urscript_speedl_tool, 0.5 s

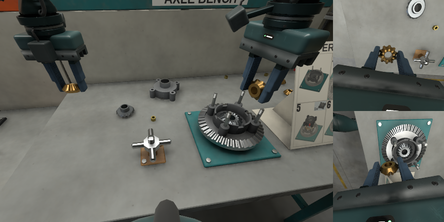R 188 166 267, 1 100 0, -34 0 94, 42. L -237 189 325, -1 100 0, 100 1 0, 42. Base. Camera 375, 0 64 77, 100 0 0

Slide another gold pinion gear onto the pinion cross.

speedl(in_tool([0.000, 0.000, 0.000, 0.00, 0.00, 0.00]), a=5) # right
rq_move(180) # right
speedl(in_tool([0.000, 0.000, 0.000, 0.00, 0.00, 0.00]), a=5) # left
rq_move(182) # left
set_base([-0.055, 0.152, 0.126])
